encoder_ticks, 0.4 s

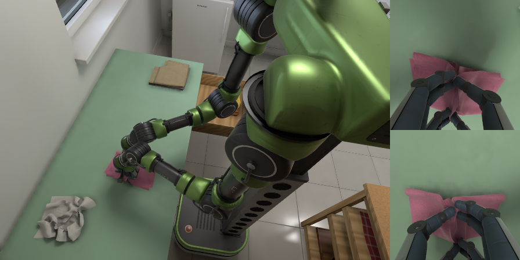R joints -32 1 86 -25 -54 -139, 477 -20 194, 0 0 -100, -100 1 0, 0, tips 0 -8 142, 12 8 144, -12 8 144. L joints -24 -3 90 -19 -52 -149, 478 73 194, -1 0 -100, 100 0 -1, 0, tips 0 6 142, 12 -7 144, -12 -7 144. Torso joints 744. Base. Camera 214 471 1190, 0 -58 -82, -99 -14 9
1687,2056,3030,1768,1430,465,0,0,-8,142,12,8,144,-12,8,144,1771,2015,3077,1828,1456,355,0,0,6,142,12,-7,144,-12,-7,144,744,0,0,2048

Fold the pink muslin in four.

1688,2055,3044,1771,1418,458,0,0,-1,139,12,3,142,-12,3,142,1770,2012,3093,1830,1444,349,0,0,-1,139,12,-2,142,-12,-2,142,744,0,0,2048
